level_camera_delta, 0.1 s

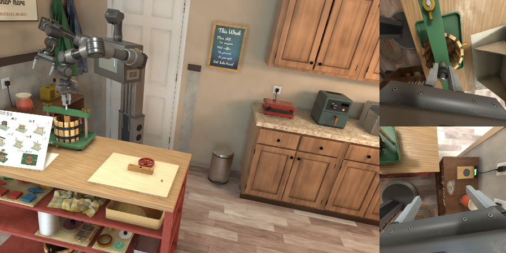R -1009 521 1989, -26 94 -22, -96 -27 -1, 110. L -712 630 1673, 0 100 0, -51 0 -86, 23. Base. Camera 908, 5 38 92, 99 -13 0

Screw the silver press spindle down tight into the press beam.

R500500501 L500500502500562500477 B500500500
